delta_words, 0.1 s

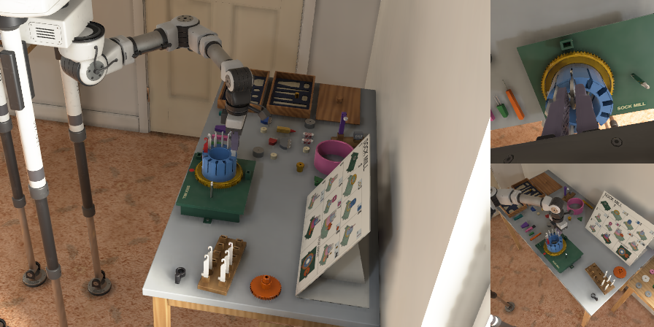R 28 1103 1589, -1 100 0, -15 0 -99, 10. Base. Camera 1272, 3 59 80, 100 -5 0

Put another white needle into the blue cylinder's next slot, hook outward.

R up 4 open 9 B500500500
